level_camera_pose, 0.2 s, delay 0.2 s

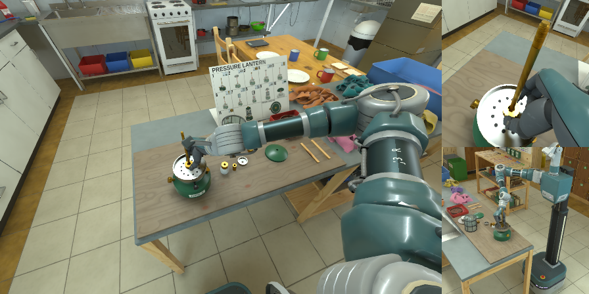R -108 490 367, -38 91 -17, -42 -1 91, 12, tips 15 27 125, 15 65 126, 7 44 65, -10 43 58, -21 41 52. Base. Head -20 48. Camera 623, 0 74 67, 100 0 0
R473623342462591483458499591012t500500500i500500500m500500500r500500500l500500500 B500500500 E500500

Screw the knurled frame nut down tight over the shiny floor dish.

R473623342462591483458499591000t501506499i501492498
